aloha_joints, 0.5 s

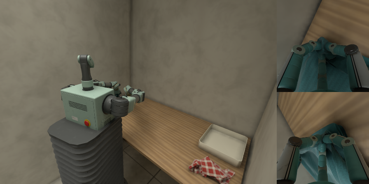R joints 79 -2 -90 53 -139 60 46, 715 105 888, 56 27 -78, -82 3 -58, 3, tips 0 -11 143, 7 4 142, -9 3 143. L joints 82 22 -96 42 -139 64 -39, 792 324 887, 56 28 -78, 53 -84 8, 4, tips 0 12 144, 9 -3 144, -7 -7 143. Torso joints 355. Base. Camera -518 -599 1531, 84 40 -36, 43 -90 2
[1.438, 0.379, -1.684, 0.730, -2.432, 1.114, -0.676, 0.03, 0.000, 0.012, 0.144, 0.009, -0.003, 0.144, -0.007, -0.007, 0.143, 1.378, -0.036, -1.564, 0.933, -2.430, 1.053, 0.796, 0.02, 0.000, -0.011, 0.143, 0.007, 0.004, 0.142, -0.009, 0.003, 0.143, 0.355, 0.000, 0.000, 0.000]

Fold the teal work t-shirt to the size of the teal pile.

[1.426, 0.380, -1.684, 0.732, -2.436, 1.104, -0.664, 0.13, 0.000, -0.009, 0.131, -0.019, 0.011, 0.121, 0.017, 0.010, 0.122, 1.365, -0.038, -1.568, 0.936, -2.445, 1.045, 0.812, 0.11, 0.000, 0.009, 0.131, -0.017, -0.010, 0.123, 0.016, -0.010, 0.123, 0.355, 0.000, 0.000, 0.000]
